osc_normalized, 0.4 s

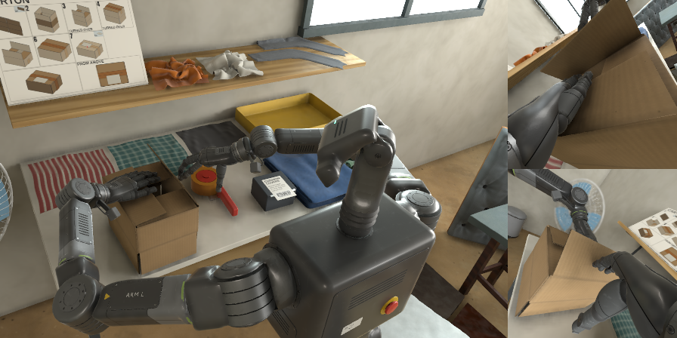R 508 68 1018, 17 33 -93, 42 82 37, 96, tips 15 -12 123, 21 105 124, 4 106 125, -12 107 122, -28 104 102. L 567 244 945, 16 -35 -92, -38 84 -39, 30, tips 55 -104 75, 27 -144 97, 4 -153 102, -17 -144 99, -40 -123 85. Base. Camera -358 508 1805, 65 -47 -60, -52 -85 10

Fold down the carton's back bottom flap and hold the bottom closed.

[0.032, -0.198, -0.001, 0.004, -0.001, 0.013, -1.00, 0.000, 0.000, 0.000, -0.002, -0.009, 0.001, 0.000, 0.000, 0.000, 0.000, 0.000, 0.000, 0.000, 0.000, 0.000, 0.022, -0.192, 0.001, -0.003, 0.000, 0.024, 0.37, 0.000, 0.000, 0.000, 0.000, 0.000, 0.000, 0.000, 0.000, 0.000, 0.000, 0.000, 0.000, 0.003, -0.005, -0.008, 0.000, 0.000, 0.000]
